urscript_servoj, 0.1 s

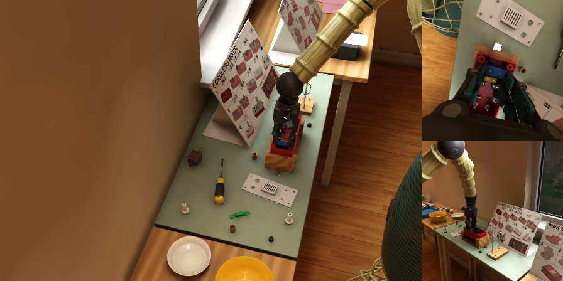R joints 143 40 21 126 -65 -46 -46, 586 -253 116, -1 6 -100, 99 14 0, 37. Torso joints 625. Base. Camera 286 888 1393, 31 -60 -74, -91 -42 -4
servoj([2.4916, 0.6925, 0.3740, 2.2027, -1.1410, -0.7961, -0.8017])
rq_move(170)
set_torso([0.625])
set_base([0.000, 0.000, 0.0000])

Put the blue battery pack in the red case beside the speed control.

servoj([2.4957, 0.6964, 0.3708, 2.2050, -1.1407, -0.7993, -0.8085])
rq_move(183)
set_base([0.000, 0.000, 0.0003])
